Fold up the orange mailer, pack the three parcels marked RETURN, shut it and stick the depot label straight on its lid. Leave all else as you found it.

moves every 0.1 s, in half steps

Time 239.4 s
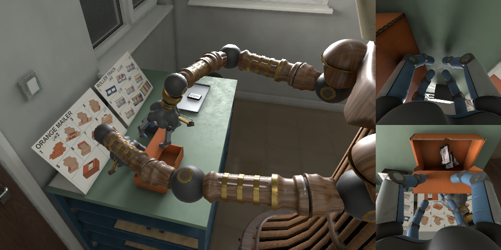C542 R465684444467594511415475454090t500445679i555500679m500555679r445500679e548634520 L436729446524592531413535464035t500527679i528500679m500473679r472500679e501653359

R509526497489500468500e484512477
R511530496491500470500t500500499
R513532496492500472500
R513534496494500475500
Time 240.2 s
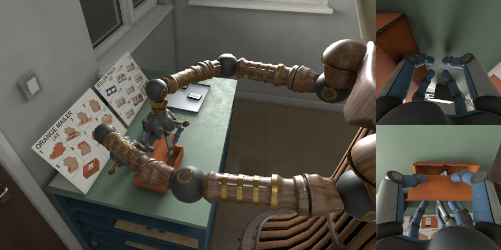C542 R471697442501600499411501454091t500445678i557499679m499555679r445500679e544642514 L436729446524592531413535464035t500527679i528500679m500473679r472500679e501653359

R512536498506500513500t500501501
R510536500509502520500t500502500i496502499m501496499r503499499e513516516
R512538498510502526500t500505499i491501498m501491499r508499499e517514521
R512532498510500526500t500506499r508499499e517514521
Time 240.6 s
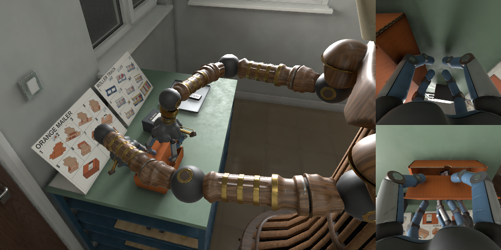C542 R473705441484599505411488455090t500445679i555499679m499554679r446501678e548645518 L436729446524592531413535464035t500527679i528500679m500473679r472500679e501653359

R508518499506498515500m501492498
Rt500504499
Rt500502499i497501499m501496499r503499499
Rt500501499i499501500m502498500r502499500
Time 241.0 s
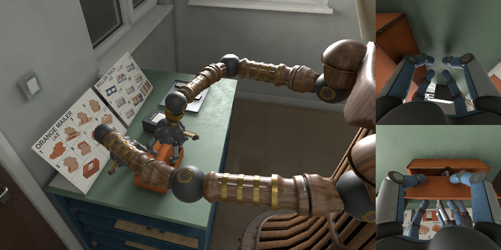C542 R473706441480598507412485454086t500446679i553499678m498551678r448501678e549646520 L436729446524592531413535464035t500527679i528500679m500473679r472500679e501654359

R502504500t500500499i500501500m502500500r500499500
R506514499503500507500i501501500m502501500
R513526496506502515500r499499500
R515528494t500501500m502502501
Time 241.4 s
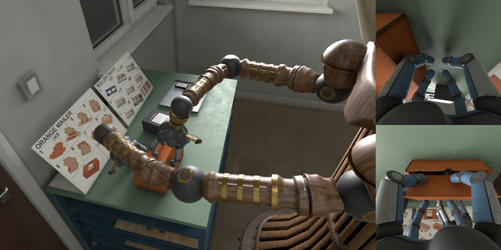C542 R475709441473596509413480455089t500444678i555498679m498553678r447502678e550648521 L436729446524592531413535464035t500527679i528500679m500473679r472500679e501654359

R513522496500500500500t500500501i501502500m502503501r498498501
R509516495496498487500t500496500i504502500m502507501r494498501
R509512497493500479500t500499500i501502500m503504501r497497501
R509510497492500474500t500494500i506501500m503509501r491497501
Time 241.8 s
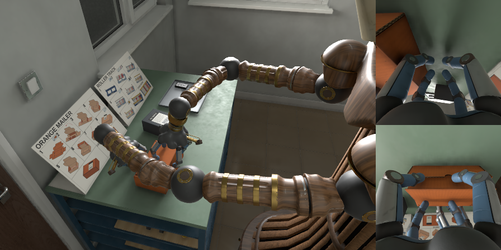C542 R477712440483598505412487455097t500441679i558500679m499558679r443502678e550650521 L436729446524592531413535464035t500527679i528500679m500473679r472500679e501654359

R509510497492500472500t500499500i502500500m502505501r495496501e487508480
R509508497491500470500t500494500i507500500m502510500r490496500e484502477
R506508499491500470500m502508500r491497500
R504512499493500479500t500497500i504500500m502507500r492498500
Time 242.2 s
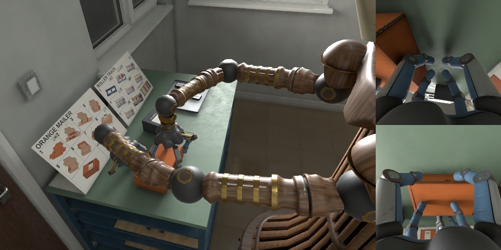C542 R479713439504600498411502455112t500436679i564500679m501567679r434499679e548651517 L436729446524592531413535464035t500527679i528500679m500473679r472500679e501654359

R502514498498500489500m501504500
R502510500
R504508501500500498500m500501500r498500500
hold
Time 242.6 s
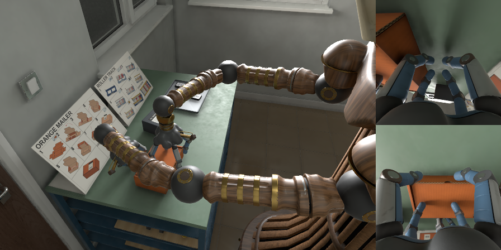C542 R479714439505600498411504455113t500435679i564500679m501568679r432499678e547652516 L436729446524592531413535464035t500527679i528500679m500473679r472500679e501654359

R502508500m500499500r499499501
Rt500501500i499500500m500501501r499500501
R505482509t500507500i493500500m499494501r506501501
R509448522502498498500t500512500i488500500m499488501r512501501
R508444528508488501500t500512500i488500500
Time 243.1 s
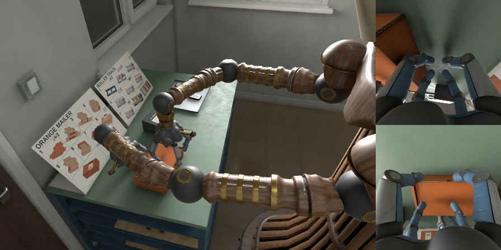C542 R480709441506600499411505454102t500442679i559500679m500563679r437500679e548650517 L435729446524592531413535464035t500527679i528500679m500473679r472500679e501654359

R509466528513478506500t500512500i488500500m500488500r512500500
R509486528517472507500t500512500i488500500m500487500r513500500e503472509
R511492532519470507500t500512500i488500500m500487500r513500500e504470511
R510496536519470509500t500512500i488500500m500487500r513500500e510476516
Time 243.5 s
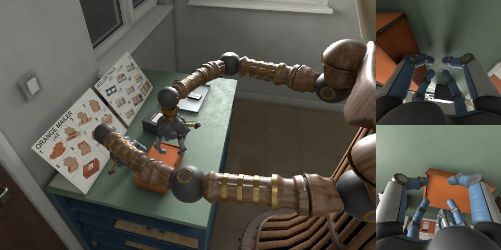C542 R481705449500599511422506438072t500457679i545500679m500548679r452500679e549643520 L436729446524592531413535464035t500527679i528500679m500473679r472500679e501653359

R512496538519472509500t500512500i488500500m500487500r513500500e511476518 Li498500500m500501500r501500500
R512494538519472509500t500512500i488500500m500486500r513500500 L494484489t500499500i497500499m500503499r502500499
R512496537519470509500t500506500i489500500m500486500r513500500 L480466472t500496498i492500496m500508496r507500497
R510494536519470509500t500504500i494500500m500493499r507500499 L479456466498492498500i494500497m500506497r505500497
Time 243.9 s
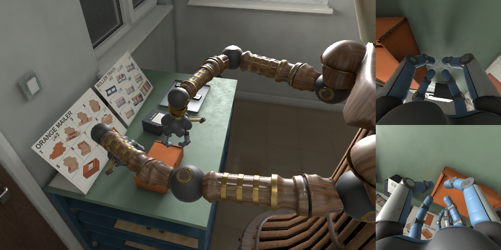C542 R483704457490597522435510425045t500470679i533500679m500535680r465500680e553637526 L434727444524592531413535464032t500526678i526500679m500474679r474500678e500652359

R512496537519472507500t500502499i498500499 L490458466495482493500t500499500i499500500m500501500r501500500
R512496537517472507500i499500499m500498499r502500499 L492456466493474491500t500503501i505500502m500495502r496500502
R512496537517470509500t500501500i499500500m500498500r502500500 L494454463491470490500t500504502i506500503m500494503r495500503e494472487
R512496538519470509500 L498454461490468488500i504500501
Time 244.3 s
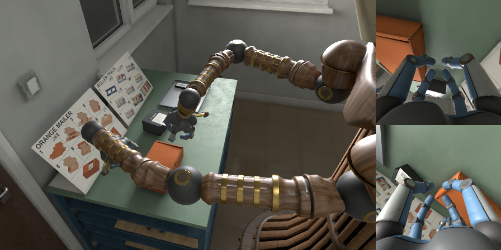C542 R484703466478592531452517414037t500473678i528500678m500529679r471500679e558633532 L430717437524592531422537450030t500526678i524500678m500476678r475500678e499647353

R512496538519472509500 L498452461490468488500t500500501i500500501m500499501r499500501
R512498537519472509500 L500456464492468488500t500498499i497500499m500503499r503500499
R512496538517472509500 L504460466492468488500t500499500i499500500m500501500r501500500
R512496538517472509500e537472531 L511470473491466492500t500497499i497500498m500504498r504500498
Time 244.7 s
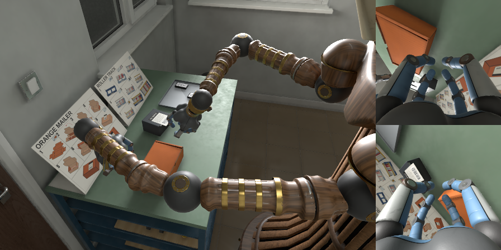C542 R486703474464585537471527408035t500473679i528500679m500527679r473500679e565628538 L429708429524592530440539430032t500526678i525500679m500475679r474500679e497643345

R511496540519470509500e540472529 L520482479490466496500t500494498i491500496m500509496r509500496e495496459
R512496538519470509500e540480529 L525490482490468496500t500501500i501500500m500499500r499500500e499494455
R510496536517472509500e540482527 L527492484490466496500t500498499i497500499m500503499r503500499
R508498534517472509500 L527496486490466496500t500502502i505500503m500495503r496500503
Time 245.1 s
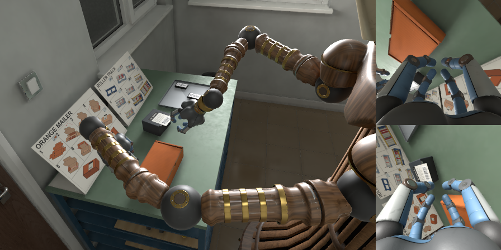C542 R488702483449577538490539408035t500473679i527500679m500527679r473500679e575622545 L433704425520594529462534414025t500524678i521500677m500479677r478500677e497641332

R507498532519470509500 L527494486492466497500i503500502m500497502
R505498533518472511500 L527494486492466497500
R502496539518478515500 L527494484490466496500
R487498538517486521500 L527494484490468496500
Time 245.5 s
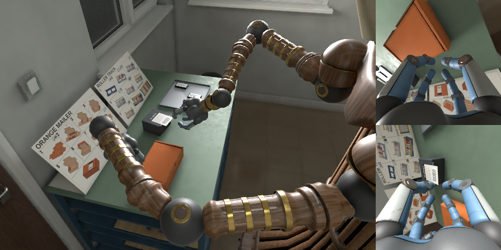C542 R488701492434566536506553415035t500473679i527500679m500527679r473500679e585618551 L439703422513596526491528404029t500524679i524500679m500476679r476500679e498641323

R468502533516494527500 L527494486490468496500e501488484
R470504521511500520500 L525494486490466496500e503486480
R487500508505500509500 L525494486490466496500e503488484
L527494484490466496500e502488486
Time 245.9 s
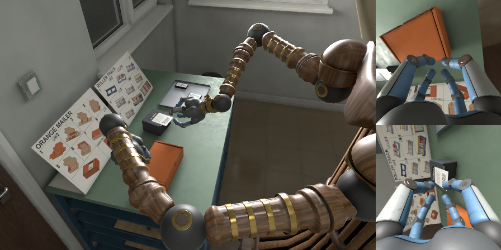C542 R482702498425554539501560420035t500473679i527500679m500527679r473500679e586623552 L444703419509597522517520404029t500524679i524500679m500476679r476500679e498638317

L527492486490466496500
L527492486490466496500
L525494486492468497500
L518496489494478499500
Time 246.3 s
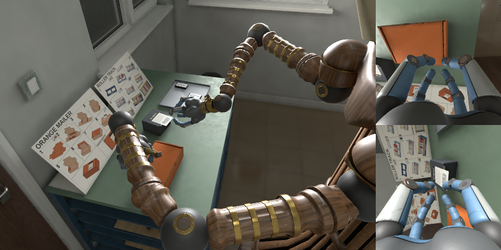C542 R482701498425553539501560420035t500473679i527500679m500527679r473500679e586623552 L449702416506598518539514409029t500524679i524500679m500476679r476500679e499635313

hold
hold
L502498500500500498500
hold
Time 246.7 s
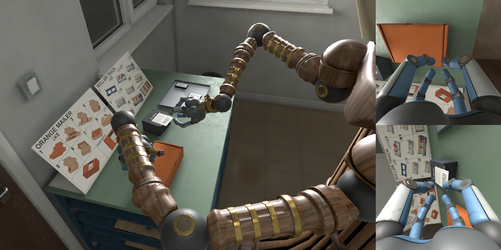C542 R482701498425553539501560420035t500473679i527500679m500527679r473500679e586623552 L450701415505599516545512412029t500524679i524500679m500476679r476500679e499635313

R502506498503500505500 L502498498
R502526500509500518500
R502546500513500529500e475574490
R502554500517500533500
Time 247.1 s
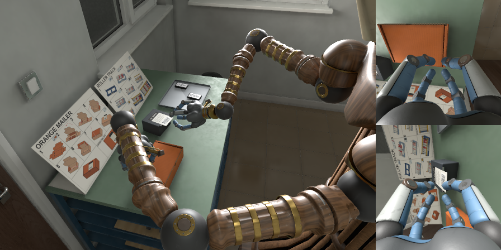C542 R482707498419542541494564423035t500473679i527500679m500527679r473500679e584631551 L450701415506599516545512412029t500524679i524500679m500476679r476500679e499635313

R502552500517500533500
R500548498517500533500
R496542501515500529500
R485526506510500516500
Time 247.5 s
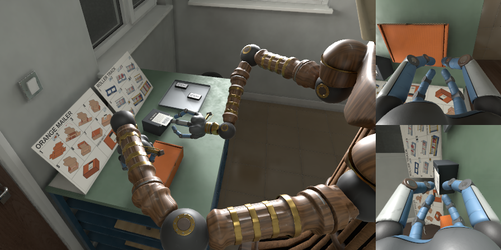C542 R481716498413519545480569431035t500473679i527500679m500527679r473500679e579649547 L450701415506599516545512412029t500524679i524500679m500476679r476500679e499635313

R476510512
R471502513e489498492
R473500514500500500500e489492494
R471498513
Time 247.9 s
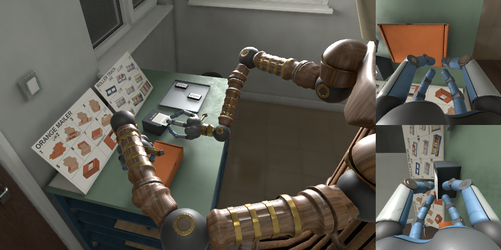C542 R475718502412514545476570433035t500473679i527500679m500527679r473500679e577649546 L450701415506599516545512412029t500524679i524500679m500476679r476500679e499635313

R475496514
R487496506
hold
hold
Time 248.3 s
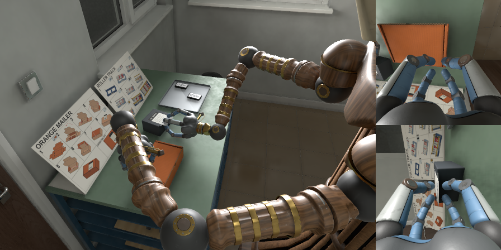C542 R471718504412514545476570433035t500473679i527500679m500527679r473500679e577649545 L450701415506599516545512412029t500524679i524500679m500476679r476500679e499635313

Rt500504500i496500500m500496500r504500500
Rt500505500i495500500m500495500r505500500
Rt500505500i495500500m500495500r505500500
Rt500505500i494500500m500494500r505500500
Rt500505500i494500500m500495500r505500500
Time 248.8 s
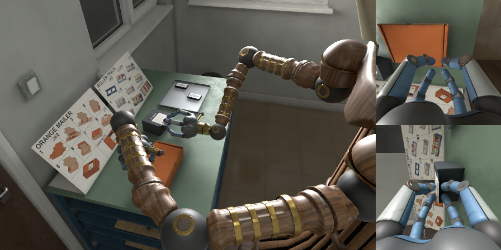C542 R471718504412514545477570433024t500479679i522500679m500522679r478500679e577649545 L450701415506599516545512412029t500524679i524500679m500476679r476500679e499635313

Rt500505500i494500500m500494500r505500500
Rt500505500i494500500m500494500r506500500
Rt500505500i494500500m500494500r506500500
Rt500505499i494500499m500494499r506500499
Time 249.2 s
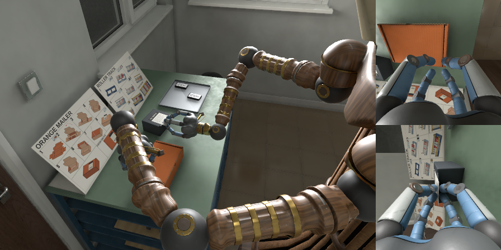C542 R471718503412514545477570433011t500485679i515500680m500516680r484500679e577649545 L450701415506599516545512412029t500524679i524500679m500476679r476500679e499635313

Rt500504499i493500499m500493499r506500499
Rt500500499i494500499m500494499r506500499
Ri494500500m500494500r501500500
Rt500505498i493500496m500493496r507500496
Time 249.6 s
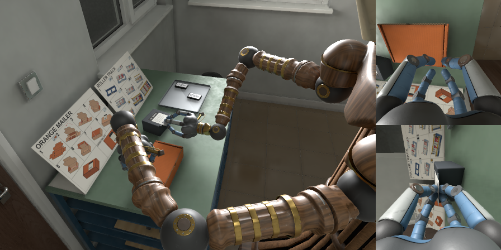C542 R471718503412514545477570433007t500485679i512499680m500512680r487499680e577649545 L450701415506599516545512412029t500524679i524500679m500476679r476500679e499635313

Rt500511495i486501491m500486491r514501491
Rt500514492i481501486m501481486r520501487
R502498500t500511494i484501489m501484489r516501490
hold
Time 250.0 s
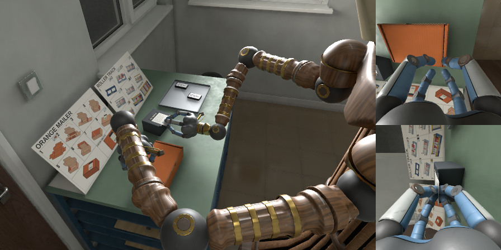C542 R471718504412514545476570433002t500489678i510500679m499510679r488500678e577649546 L450701415506599516545512412029t500524679i524500679m500476679r476500679e499635313

Rt500510494i483500489m501483489r517500490
Rt500512493i481500487m501480487r519500488
Rt500513492i479500486m501478486r521500487
Ri478500486r521500486
R502496498
R502490498t500513492i479500486r521501486
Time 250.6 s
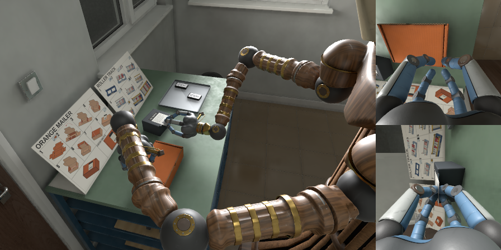C542 R471718504412514545477570433002t500489678i510500679m500510679r489500678e577648546 L450701415506599516545512412029t500524679i524500679m500476679r476500679e499635313

R502482498i480500487m501480487r520501487
R502476498t500512493
R502470498t500512493i477499485m500477485r521500486
R503470496t500512493r520499487
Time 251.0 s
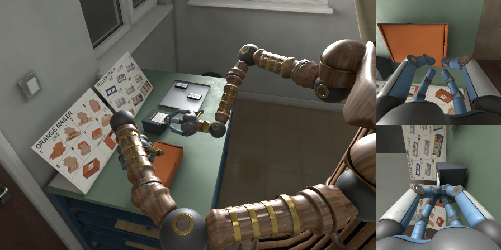C542 R471715504412515545477570432002t500491677i511502679m501512679r490502678e578646546 L450701415506599516545512412029t500524679i524500679m500476679r476500679e499635313

R503464496
R501462496
R496470501t500512492i478500486m500478486e496480499
R496472501e496480499
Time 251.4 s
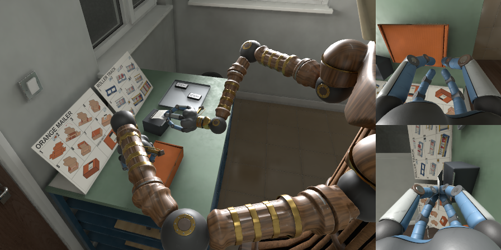C542 R471707504412514545477570433001t500491677i511500679m500511679r490501678e578642547 L450701415506599516545512412029t500524679i524500679m500476679r476500679e499635313

R498466500t500509494i482500489m500482489r517500490e500478502
R505452497t500508496i485500491m500485491r514500492e505474505 L502498498
R507450497e504472503
R505470497t500508495r515500491e498480500
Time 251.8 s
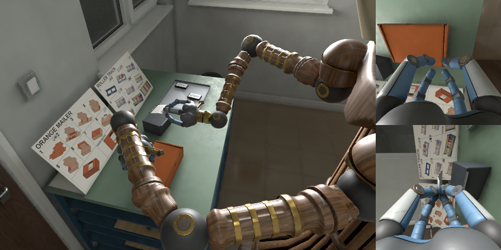C542 R471698504412514545477570433002t500490678i511500679m500511679r489501678e579635548 L450701415506599516545512412029t500524679i524500679m500476679r476500679e499634313

hold
hold
hold
R511500457500496502500
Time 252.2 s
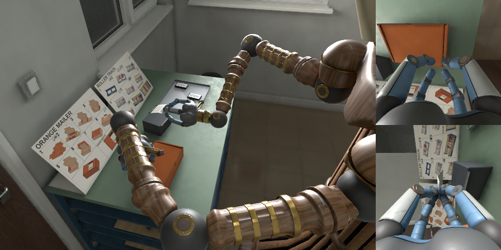C542 R471698503412514545477570433002t500490677i511500679m500511679r489500678e579634548 L450701415506599516545512412029t500524679i524500679m500476679r476500679e499635313

R519500414500492502500
R519502398500490500500t500510494i483501489m500483490r517500489e453528466
R517502399500490500500t500509495i485501491m500485491r515500491e450524461
R517502399502490500500e446524456
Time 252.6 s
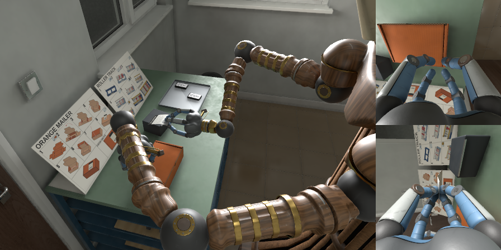C542 R475699481409514538482570431002t500490677i511500679m500511679r489500678e570639542 L450701415506599516545512412029t500524679i524500679m500476679r476500679e499634313

R517504399502490500500e447526455
R515504401500490500500e449530451
R511506400500490500500e450534447
R503510401e446538438
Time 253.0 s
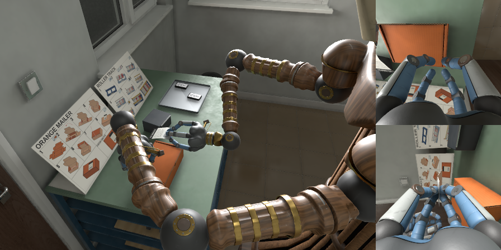C542 R477701459406514531487570430002t500490677i511500679m500511679r489501678e559646531 L450701415506599516545512412029t500524679i524500679m500476679r476500679e499635313

R496514402e442542425
R490516401e445546420
R487516409e452540423
R491510444
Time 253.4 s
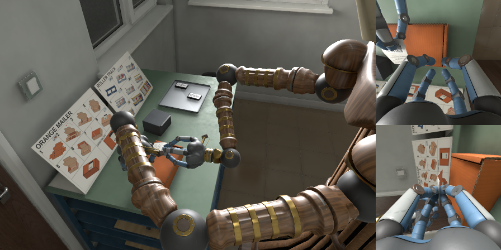C542 R474704438406514531487570430002t500490677i511500679m500511679r489501678e547655514 L450701415506598516545512412029t500524679i524500679m500476679r476500679e499635313

hold
Rm501486491
hold
hold
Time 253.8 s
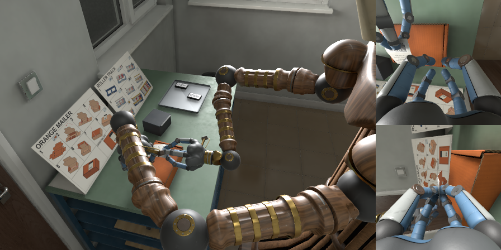C542 R474704438406514531487570430002t500490677i511501679m501511679r489501678e546656512 L450701415506598516545512412029t500524679i524500679m500476679r476500679e499635313

hold
hold
R502498502
hold
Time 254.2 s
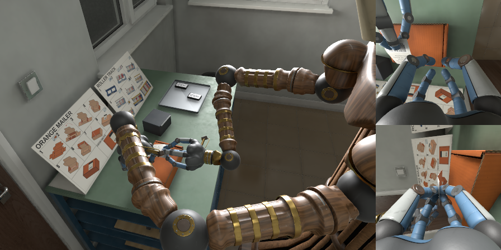C542 R474704438406514531487570430002t500490677i511501679m501511679r489501678e546656512 L450701415506598516545512412029t500524679i524500679m500476679r476500679e499635313

hold
hold
R502506498
R504514499
R504518501
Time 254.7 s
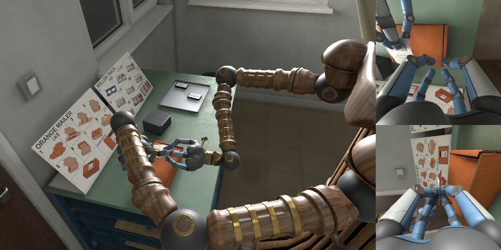C542 R474706438406514531487570430002t500490677i511501679m501511679r489501678e546657512 L450701415506598516545512412029t500524679i524500679m500476679r476500679e499635313

R504518501 L505500509498500502500
R506516499 L512506547491500503500e491490555
R506516499 L522512589485500506500e485486603
R504510503t499509494m501486492r516500490 L526516610483500507500e486490631
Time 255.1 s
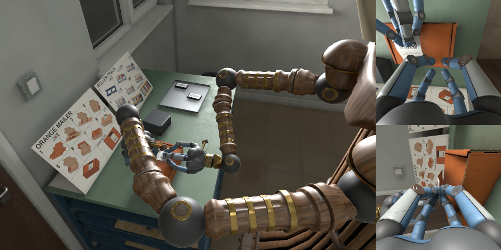C542 R475710438406514531487570430002t500490677i511501679m501511679r489501678e546659511 L452703421505599512545509411029t500525679i524500679m500476679r476500679e497633324

L526518608483500505500e494496631
R502504502500500500500t499511493i484501490m502484491r518501488 L521526583487500506500e500504608
Rt499512492i482501489m502482489r520500487 L515532555491500505500e503510576
Rt499514491i480501487m502480487r522500485 L508534524
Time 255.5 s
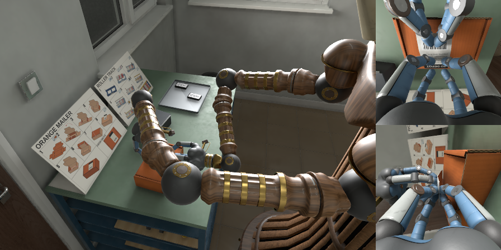C542 R475710438406514531487570429001t500490677i511500679m500511679r490501678e546660511 L457709443501600500545500411029t500524679i524500679m500476679r476500679e497632346

Rt499514491i480502487 L503530505500500502500
Rt499513491 L502526498
Rt499513492m502480488 L502518498
L502508498
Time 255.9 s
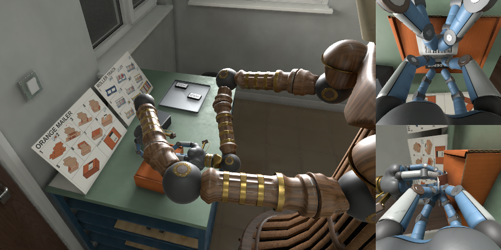C542 R475710438406515531487570429001t500490677i511500679m500511679r490501678e546660511 L457714444500600500545500411029t500524679i524500679m500476679r476501679e497635348

hold
Lr499499500
Lt500501499
R502502502t499510494i485501491m501485491r517500490
